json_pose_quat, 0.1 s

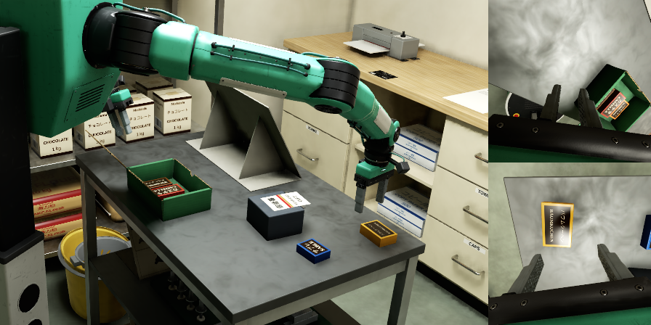R 544 -661 941, 0 1 -100, -93 36 1, 82. L 543 123 967, 1 -37 -93, 1 -93 37, 26. Base. Camera -1038 -996 1763, 83 37 -42, 43 -90 6
{"right": {"position": [0.544, -0.661, 0.941], "rotation": [0.000, 0.566, -0.824, -0.004], "gripper": 0.082}, "left": {"position": [0.543, 0.123, 0.967], "rotation": [0.190, 0.982, 0.006, 0.004], "gripper": 0.026}, "base": [0.000, 0.000, 0.000]}

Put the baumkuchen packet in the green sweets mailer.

{"right": {"position": [0.549, -0.698, 0.934], "rotation": [-0.001, 0.507, -0.862, 0.001]}, "left": {"rotation": [0.191, 0.982, 0.006, 0.004]}}
